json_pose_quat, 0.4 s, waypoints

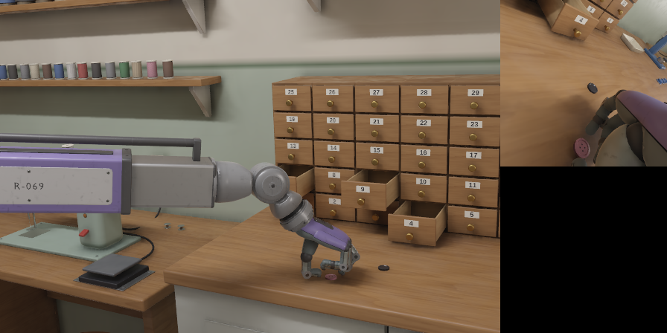R 757 -50 0, 0 -1 -100, 98 -18 0, 14, tips 17 24 103, 17 71 105, 6 36 87, -9 32 79, -18 32 70. Camera 339 -1045 474, 26 94 -23, 96 -28 -5
{"arm": {"position": [0.757, -0.050, 0.000], "rotation": [0.003, 0.767, 0.642, -0.001], "gripper": 0.014, "thumb": [0.017, 0.024, 0.103], "index": [0.017, 0.071, 0.105], "middle": [0.006, 0.036, 0.087], "ring": [-0.009, 0.032, 0.079], "little": [-0.018, 0.032, 0.070]}}

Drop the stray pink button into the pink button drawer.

{"arm": {"position": [0.756, -0.049, -0.004], "thumb": [0.017, 0.025, 0.104], "index": [0.017, 0.070, 0.105], "ring": [-0.009, 0.031, 0.078], "little": [-0.018, 0.032, 0.071]}}
